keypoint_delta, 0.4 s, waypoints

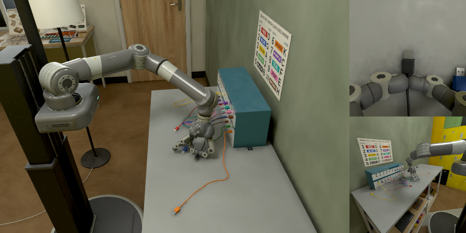R 69 882 989, -14 97 -21, -87 -2 50, 0, tips 0 -11 159, 30 116 164, 0 9 161, -30 117 164. Base. Camera 893, -3 55 83, 100 5 0

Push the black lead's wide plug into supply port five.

R498506499508499495495499502t500495499i500509493m500505499r500506495 B500500500
